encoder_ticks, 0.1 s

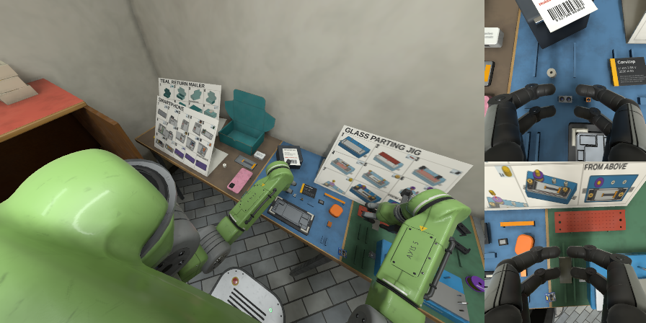R joints 7 -27 94 46 143 114 -134, 553 -254 110, 34 -3 -94, -1 -100 3, 8, tips 18 -14 129, 18 10 128, -18 15 131, -18 -15 131. L joints -14 -25 62 75 22 -101 134, 552 118 44, 50 3 -87, 1 -100 -3, 27, tips 18 21 131, 18 -21 131, -18 -21 131, -18 21 131. Torso joints 709. Base. Camera 97 42 700, 54 35 -76, 54 -84 0
2128,1746,3116,2568,3675,3344,524,8,18,-14,129,18,10,128,-18,15,131,-18,-15,131,1885,1767,2752,2907,2300,900,3573,27,18,21,131,18,-21,131,-18,-21,131,-18,21,131,709,0,0,2048

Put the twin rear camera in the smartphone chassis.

2128,1746,3116,2567,3675,3344,524,7,18,-13,129,18,10,129,-18,10,128,-18,-10,128,1887,1776,2743,2899,2296,912,3567,27,18,21,131,18,-22,131,-18,-22,131,-18,21,131,709,0,0,2048
